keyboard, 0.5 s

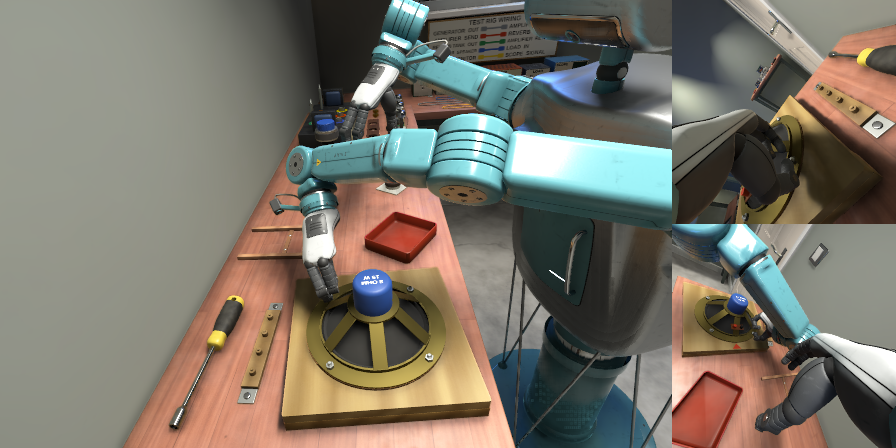R 49 247 673, 0 100 0, -77 0 -64, 81, tips 15 -1 124, 21 94 126, 4 95 126. L -47 422 454, 20 96 -20, 2 20 98, 4, tips 18 -33 106, 18 -61 108, 6 -43 74. Base. Camera 1310, -5 53 85, 100 10 0

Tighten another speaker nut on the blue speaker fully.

L> f8 w1 i5 e6 j2
